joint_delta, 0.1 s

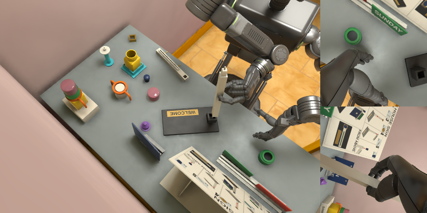R joints 137 -2 -105 114 -120 108 -129, 452 -1 1071, 55 -76 -35, 82 56 7, 18, tips 15 29 124, 24 61 125, 6 61 125, -10 42 56, -22 42 51. L joints 62 54 -37 125 86 -100 121, 399 167 918, -19 -74 -65, -50 -50 71, 96, tips 15 12 123, 21 -106 124, 4 -106 125, -13 -107 122, -28 -104 102. Torso joints 201. Base. Camera 907 43 1826, -35 -24 -90, -55 83 0

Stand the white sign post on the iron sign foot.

R464468501510468544476485t501514496i499493498m500493497r500499501l500500500 L500499499500499500500500 B500500500
